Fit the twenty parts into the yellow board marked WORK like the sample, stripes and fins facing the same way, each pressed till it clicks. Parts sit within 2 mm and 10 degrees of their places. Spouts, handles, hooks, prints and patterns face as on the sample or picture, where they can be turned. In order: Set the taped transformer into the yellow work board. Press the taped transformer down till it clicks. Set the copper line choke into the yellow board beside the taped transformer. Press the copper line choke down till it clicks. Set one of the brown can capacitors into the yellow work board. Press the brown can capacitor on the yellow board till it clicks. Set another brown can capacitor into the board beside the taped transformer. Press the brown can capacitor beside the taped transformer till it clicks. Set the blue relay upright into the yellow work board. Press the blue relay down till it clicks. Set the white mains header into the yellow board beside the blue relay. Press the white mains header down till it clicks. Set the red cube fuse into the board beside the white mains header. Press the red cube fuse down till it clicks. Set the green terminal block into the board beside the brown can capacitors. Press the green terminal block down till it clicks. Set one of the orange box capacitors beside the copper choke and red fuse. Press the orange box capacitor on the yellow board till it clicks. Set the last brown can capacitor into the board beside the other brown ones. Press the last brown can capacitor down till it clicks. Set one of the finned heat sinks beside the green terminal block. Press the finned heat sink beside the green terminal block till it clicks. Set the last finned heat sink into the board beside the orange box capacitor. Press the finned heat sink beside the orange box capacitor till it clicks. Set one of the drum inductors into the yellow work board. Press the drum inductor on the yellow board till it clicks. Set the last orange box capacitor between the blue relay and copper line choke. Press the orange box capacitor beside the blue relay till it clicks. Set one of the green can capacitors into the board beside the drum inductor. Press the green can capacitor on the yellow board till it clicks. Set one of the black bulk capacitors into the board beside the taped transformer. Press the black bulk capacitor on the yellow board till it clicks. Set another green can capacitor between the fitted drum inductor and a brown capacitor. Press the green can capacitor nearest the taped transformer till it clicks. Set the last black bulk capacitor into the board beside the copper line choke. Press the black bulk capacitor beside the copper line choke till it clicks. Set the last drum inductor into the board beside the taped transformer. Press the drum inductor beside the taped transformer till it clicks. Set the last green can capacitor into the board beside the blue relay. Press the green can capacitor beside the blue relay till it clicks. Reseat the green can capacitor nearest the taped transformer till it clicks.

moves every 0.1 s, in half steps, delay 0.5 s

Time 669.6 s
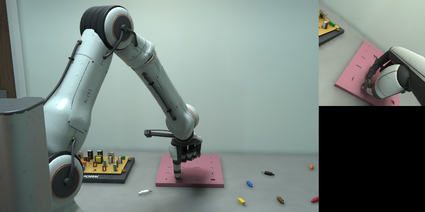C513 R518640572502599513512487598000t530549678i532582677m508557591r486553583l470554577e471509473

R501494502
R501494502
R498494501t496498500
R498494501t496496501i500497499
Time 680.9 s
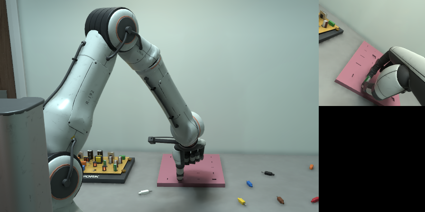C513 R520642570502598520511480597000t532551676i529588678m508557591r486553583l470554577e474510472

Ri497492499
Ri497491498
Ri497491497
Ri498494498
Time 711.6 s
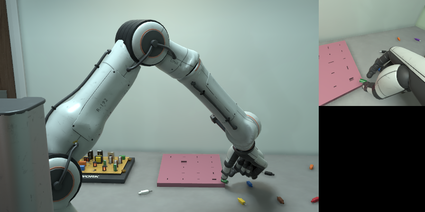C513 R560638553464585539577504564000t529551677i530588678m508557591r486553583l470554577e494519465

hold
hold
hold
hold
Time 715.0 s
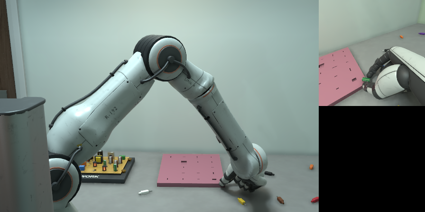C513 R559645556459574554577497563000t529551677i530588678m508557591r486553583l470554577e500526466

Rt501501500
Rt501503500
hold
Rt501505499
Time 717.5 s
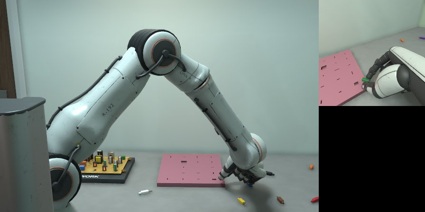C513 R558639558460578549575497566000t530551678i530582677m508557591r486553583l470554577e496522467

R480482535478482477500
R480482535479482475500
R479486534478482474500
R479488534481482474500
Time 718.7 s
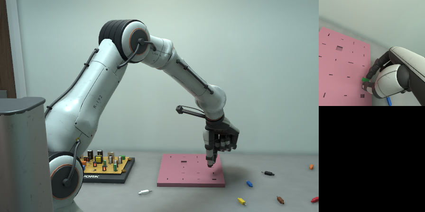C513 R549632577501600495544504590000t530551678i530582677m508557591r486553583l470554577e478517481

R476506528488480471500
R477508525490480472500
R478508524491480471500
R480508522492482472500
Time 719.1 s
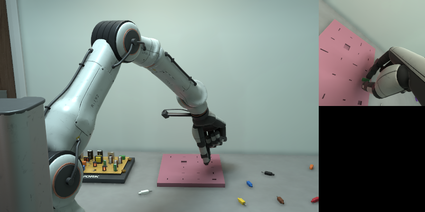C513 R545632584524596486532506595000t530551678i530582677m508557591r486553583l470554577e472518486

R481508521494482474500
R483508520495484475500
R486508517496486477500
R486506514497486481500
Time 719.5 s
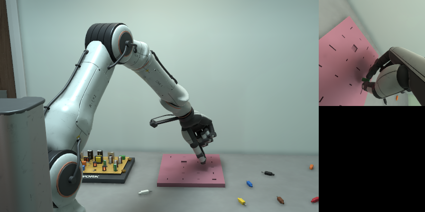C513 R541633590546587483519509598000t530551678i530582677m508557591r486553583l470554577e468519490

R489504509498490486500
R492502506499492490500
R497500503500496494500
R500498500
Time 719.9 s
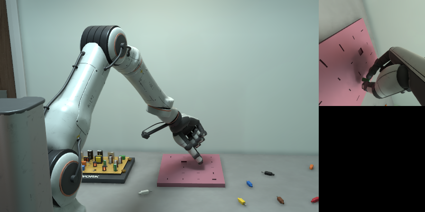C513 R538635595564576486509511599000t530551678i530582677m508557591r486553583l470554577e464521494

hold
hold
hold
hold
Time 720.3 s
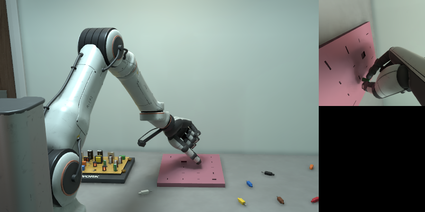C513 R536636598572569490503512599000t530551678i530582677m508557591r486553583l470554577e463522495

R502498499
R503498497
hold
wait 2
R500500500500506500500
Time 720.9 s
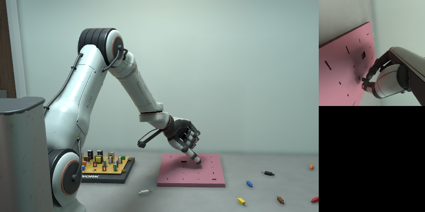C513 R537636598572569490503511599000t530551678i530582677m508557591r486553583l470554577e463522495

R500502503500512500500
R497506503499514498500
R497508500499510498500
R500504500
R502502499500502500500
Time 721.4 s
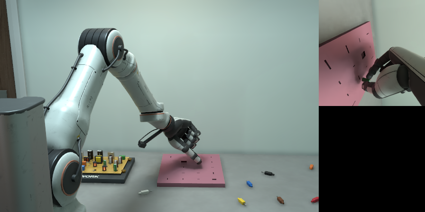C513 R537636598572569489504511599000t530551678i530582677m508557591r486553583l470554577e463522496

hold
hold
hold
hold
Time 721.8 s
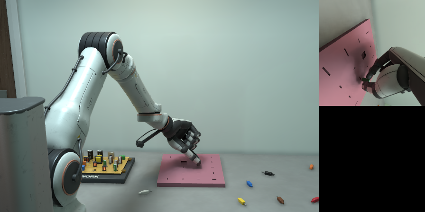C513 R537638598571569483512512599000t530551678i530582677m508557591r486553583l470554577e462525498

hold
R499500498
R499502498
hold
R502500499
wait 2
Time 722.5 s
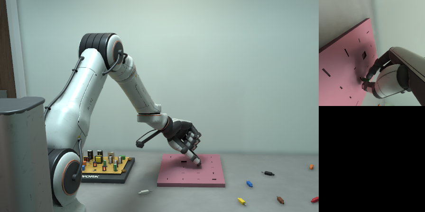C513 R537638598571569483513512598000t530551678i530582677m508557591r486553583l470554577e462525498

R499498498
hold
hold
hold
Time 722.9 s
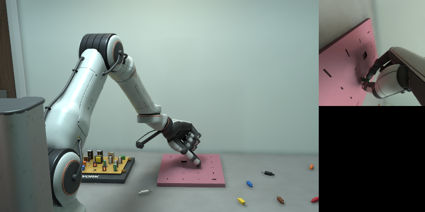C513 R537639598571569482513512598000t530551678i530582677m508557591r486553583l470554577e463525499

R499500498
hold
R500500497
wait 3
R500500500
hold
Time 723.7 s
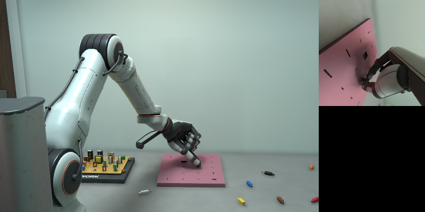C513 R537639598571569483513512598000t530551678i530582677m508557591r486553583l470554577e463526499

R499500498
hold
hold
R500500497
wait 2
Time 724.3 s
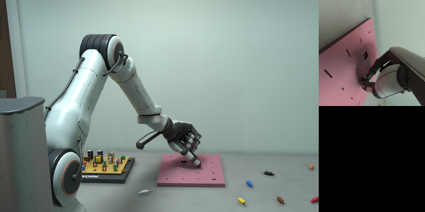C513 R537639598571569482513512598000t530551678i530582677m508557591r486553583l470554577e463526499

Rt503496499i500503500
Rt506497499
Ri499503500
Rt500494500i499503500
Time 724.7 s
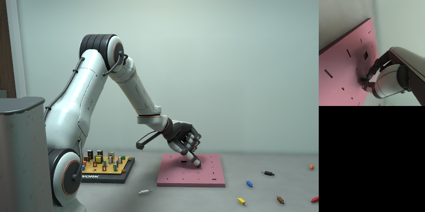C513 R537640598571569483513512598000t530551678i530582677m508557591r486553583l470554577e463526499

Rt496496501i500502501
Rt495498501i501500501
Rt496501500i500498500
Ri500499501
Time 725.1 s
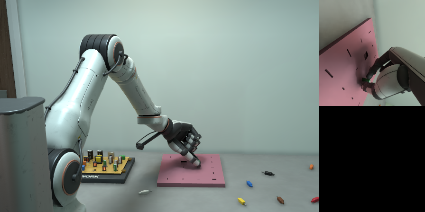C513 R537640598571569483513512598001t534549677i530584677m508557591r486553583l470554577e463526499

hold
Ri500501501
hold
hold
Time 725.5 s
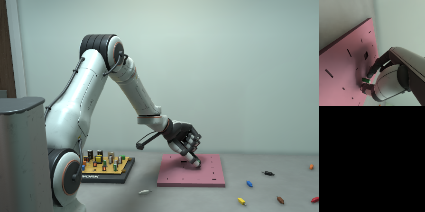C513 R537640598571569483513512598006t531545678i530586677m508557591r486553583l470554577e463526499

R500496500
hold
R500492500
R499488498
R499480498
R499478498
R499474498
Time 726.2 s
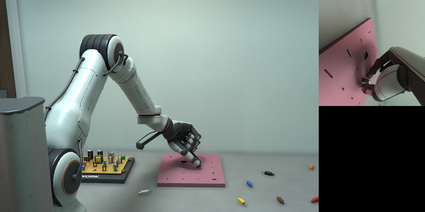C513 R537639598571569483513512598004t530546677i530586678m508557591r486553583l470554577e463526499

R500474497
R500482497
hold
hold
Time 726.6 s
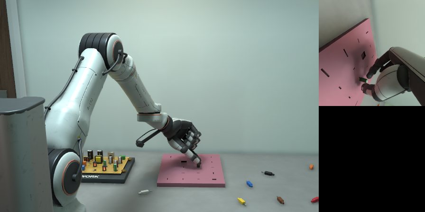C513 R537636599571569483513512598004t530546677i530586678m508557591r486553583l470554577e462524498

R500498500
hold
R500496497501502502500
R503494495509516514500
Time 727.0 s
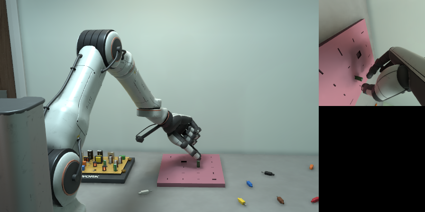C513 R537633598571569483513512598004t530546677i530586678m508557591r486553583l470554577e462523497

R506490495515532527500
R506490495519536531500
R505492493520536530500
R506492492523536530500
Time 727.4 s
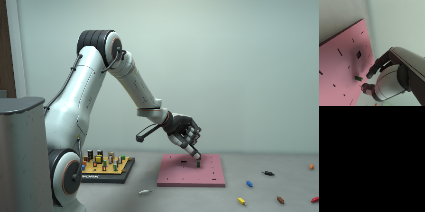C513 R537633599570569482513512598004t530546677i530586678m508557591r486553583l470554577e462523497

R508494491524536529500
R507498489526534525500
R505500488525532521500
R504500492516518513500
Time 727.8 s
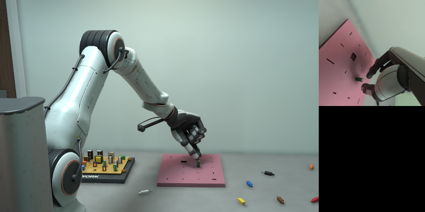C513 R537632597548585477536504593004t530546677i530586678m508557591r486553583l470554577e464523496

hold
hold
hold
hold
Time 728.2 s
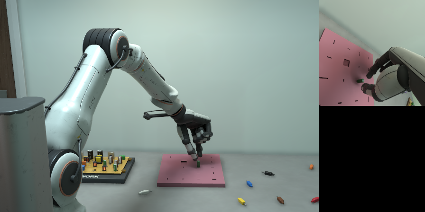C513 R537633596525596485559497581004t530546677i530586678m508557591r486553583l470554577e467522493

R503504503
R505514506
R504524505498502501500
R501528502
R499522498
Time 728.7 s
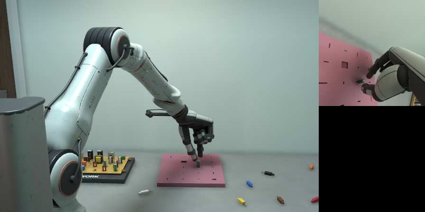C513 R538633596523596487561496579004t530546677i530586678m508557591r486553583l470554577e467521493

R499514498
R499506498
hold
hold
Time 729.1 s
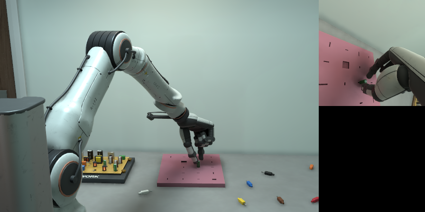C513 R538638597522597486561497579004t530546677i530586678m508557591r486553583l470554577e468525495

hold
R500498497
hold
hold
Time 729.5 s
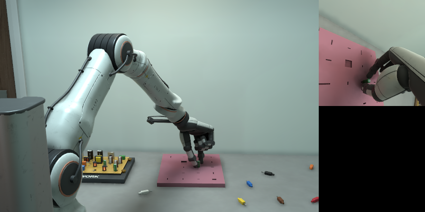C513 R538640597522597486561497579004t530546677i530586678m508557591r486553583l470554577e469525496

R502496499
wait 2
Rt499504500i500497500
Ri500494498
Rt500504500
Ri500494498
Rt500503500i500494498
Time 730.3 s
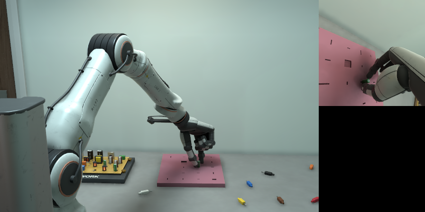C513 R539640597522597486561497579004t530546677i530586678m508557591r486553583l470554577e469525496

Rt501505500
Ri500494498
Rt501507499
Rt502507498
Rt502506498
